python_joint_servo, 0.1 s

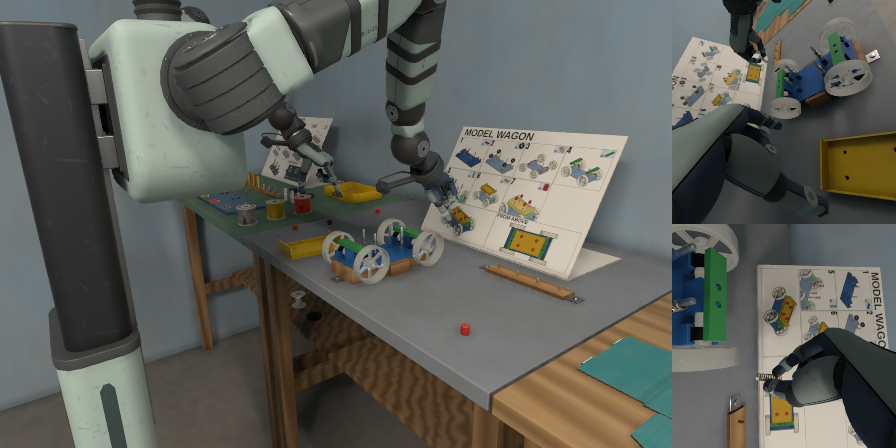R joints 120 7 31 106 24 30 -43, 561 -89 113, 29 -29 -91, 80 59 7, 0, tips 13 32 105, 13 50 105, 6 37 61, -9 34 54. L joints 141 47 12 125 7 -6 -84, 422 201 143, 0 0 -100, -54 84 0, 61, tips 12 11 103, 13 -89 104, 6 -37 63, -8 -34 56. Torso joints 758. Base. Camera -120 -728 374, 51 81 -28, 84 -54 -4
right.servo_j([2.093, 0.120, 0.546, 1.851, 0.427, 0.522, -0.756])
right.gripper.move(0.000)
right.move_thumb(0.013, 0.032, 0.105)
right.move_index(0.013, 0.050, 0.105)
right.move_middle(0.006, 0.037, 0.061)
right.move_ring(-0.009, 0.034, 0.054)
left.servo_j([2.454, 0.822, 0.211, 2.179, 0.118, -0.104, -1.466])
left.gripper.move(0.061)
left.move_thumb(0.012, 0.011, 0.103)
left.move_index(0.013, -0.089, 0.104)
left.move_middle(0.006, -0.037, 0.063)
left.move_ring(-0.008, -0.034, 0.056)
torso.move(0.758)
base.move(0.000, 0.000, 0.000)

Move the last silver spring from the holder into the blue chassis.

right.servo_j([2.132, 0.046, 0.620, 1.911, 0.499, 0.526, -0.670])
right.move_thumb(0.012, 0.034, 0.104)
right.move_index(0.013, 0.048, 0.105)
right.move_middle(0.005, 0.037, 0.061)
left.gripper.move(0.060)
left.move_thumb(0.012, 0.010, 0.103)
left.move_index(0.013, -0.088, 0.104)
left.move_middle(0.006, -0.037, 0.062)
